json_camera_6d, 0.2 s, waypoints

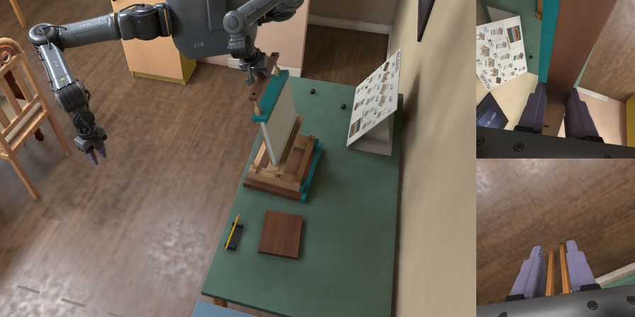R -506 -4 1538, 2 65 76, 58 -62 52, 30. L 94 -311 1555, 40 25 88, -90 -7 43, 27. Base. Camera 1464, -2 -66 -75
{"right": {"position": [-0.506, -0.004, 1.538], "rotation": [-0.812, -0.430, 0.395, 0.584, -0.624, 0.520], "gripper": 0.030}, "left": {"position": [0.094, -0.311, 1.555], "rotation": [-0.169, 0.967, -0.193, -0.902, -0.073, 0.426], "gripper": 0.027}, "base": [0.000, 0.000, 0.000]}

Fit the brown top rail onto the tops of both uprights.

{"right": {"position": [-0.506, -0.004, 1.538], "rotation": [-0.812, -0.430, 0.395, 0.584, -0.624, 0.520], "gripper": 0.030}, "left": {"position": [0.094, -0.307, 1.560], "rotation": [-0.169, 0.967, -0.190, -0.901, -0.073, 0.427], "gripper": 0.000}, "base": [0.000, 0.000, 0.000]}
